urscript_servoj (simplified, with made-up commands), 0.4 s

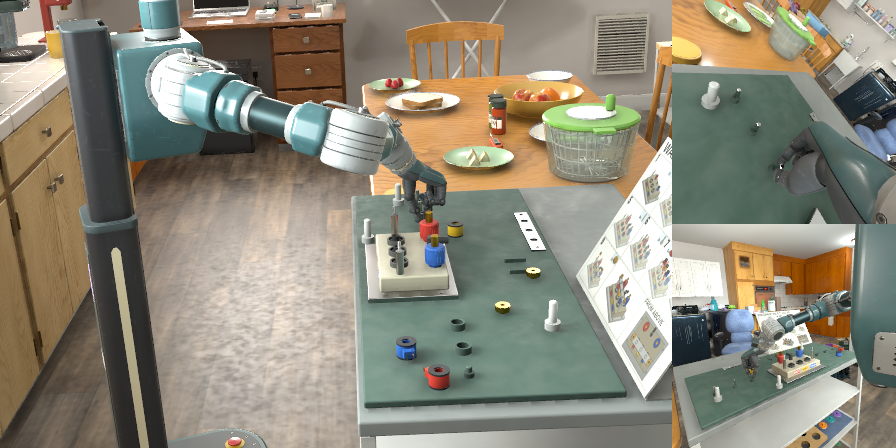R joints 76 53 -98 114 39 -58 68, 530 -122 844, 0 1 -100, 99 17 0, 0, tips 15 36 125, 16 56 126, 6 44 75, -10 40 66, -21 39 60. Torso joints 676. Base. Camera -216 -1800 1548, 29 88 -36, 94 -33 -5
servoj([1.3306, 0.9182, -1.7105, 1.9940, 0.6800, -1.0098, 1.1955])
rq_move(255)
set_thumb([0.015, 0.036, 0.125])
set_index([0.016, 0.056, 0.126])
set_middle([0.006, 0.044, 0.075])
set_ring([-0.010, 0.040, 0.066])
set_little([-0.021, 0.039, 0.060])
set_torso([0.676])
set_base([0.000, 0.000, 0.0000])

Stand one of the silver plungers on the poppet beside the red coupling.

servoj([1.3728, 0.9231, -1.7308, 2.0067, 0.7073, -1.0143, 1.1967])
set_thumb([0.016, 0.046, 0.121])
set_index([0.017, 0.047, 0.122])
set_middle([0.007, 0.044, 0.069])
set_ring([-0.010, 0.040, 0.061])
set_little([-0.020, 0.040, 0.056])
